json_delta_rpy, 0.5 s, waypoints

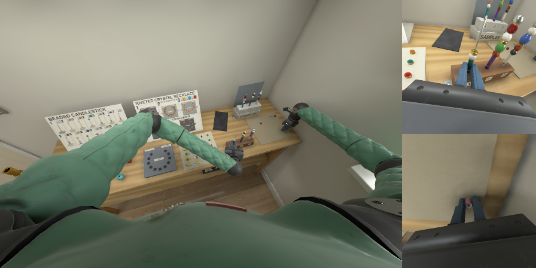R 717 -664 17, 0 0 -100, 53 -85 0, 18. L 576 -239 70, 92 -20 -33, -21 -98 0, 10. Base. Camera 134 -11 847, 56 -2 -83, -4 -100 0

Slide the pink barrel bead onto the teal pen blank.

{"right": {"position": {"x": -8.5, "y": 40.3, "z": 60.0}, "rotation": {"roll": -0.3, "pitch": -0.1, "yaw": -0.1}, "grip": 0.13}, "left": {"position": {"x": 0.3, "y": 0.9, "z": -0.7}, "rotation": {"roll": -0.3, "pitch": 0.1, "yaw": 0.0}, "grip": 0.00}, "base": {"forward": -0.1, "left": 0.6, "turn_left": 0.0}}
